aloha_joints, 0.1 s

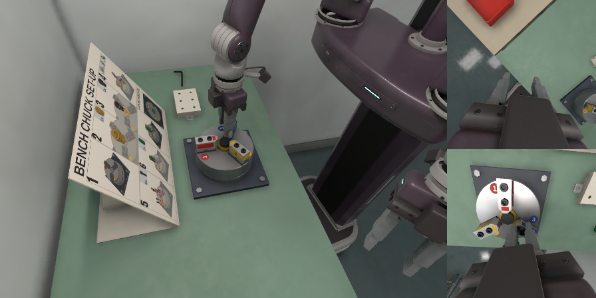R joints -16 31 34 91 1 24 10, 425 -81 129, -1 1 -100, 10 -100 -1, 18. L joints 30 2 33 128 -13 -2 13, 337 348 229, 30 17 -94, 49 -87 1, 48. Torso joints 813. Base. Camera 633 372 624, -26 -58 -77, -93 37 4
[0.528, 0.029, 0.571, 2.226, -0.234, -0.042, 0.223, 0.51, -0.282, 0.538, 0.601, 1.593, 0.018, 0.411, 0.167, 0.19, 0.813, 0.000, 0.000, 0.000]

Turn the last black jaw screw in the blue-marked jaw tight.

[0.529, 0.030, 0.569, 2.228, -0.236, -0.043, 0.224, 0.51, -0.293, 0.533, 0.607, 1.595, 0.018, 0.405, -0.303, 0.27, 0.813, 0.000, 0.000, 0.000]
